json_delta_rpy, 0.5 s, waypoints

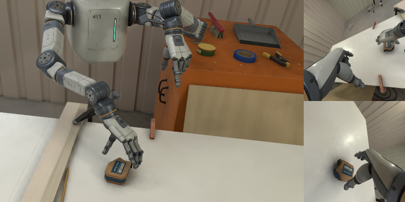R 645 -77 101, 22 -15 -96, 69 73 5, 96, tips 15 -12 123, 21 105 124, 4 106 125, -13 106 122, -28 104 102. L 517 123 311, 0 0 -100, -100 0 0, 72, tips 15 12 123, 15 -105 124, 6 -43 74, -10 -40 67, -21 -39 60. Camera 1347 -349 797, -76 38 -53, 37 92 12

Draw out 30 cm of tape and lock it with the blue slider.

{"right": {"position": {"x": -0.4, "y": -6.3, "z": -38.0}, "grip": 0.86, "thumb": {"thumb_x": 0.2, "thumb_y": 9.9, "thumb_z": 0.9}, "index": {"index_x": -0.1, "index_y": -11.2, "index_z": 1.2}, "middle": {"middle_x": 0.1, "middle_y": -10.6, "middle_z": 0.0}, "ring": {"ring_x": 0.1, "ring_y": -10.8, "ring_z": 0.0}, "little": {"little_x": 0.0, "little_y": -6.2, "little_z": 3.3}}, "left": {"position": {"x": 6.4, "y": -24.2, "z": -5.0}, "rotation": {"roll": -8.8, "pitch": -3.3, "yaw": -9.7}, "grip": 0.43, "thumb": {"thumb_x": 0.1, "thumb_y": -18.8, "thumb_z": 1.5}, "index": {"index_x": 0.1, "index_y": 21.3, "index_z": 1.7}, "middle": {"middle_x": 0.0, "middle_y": 0.0, "middle_z": -0.1}, "ring": {"ring_x": -0.1, "ring_y": -0.2, "ring_z": 0.2}, "little": {"little_x": 0.5, "little_y": 0.0, "little_z": 0.7}}}
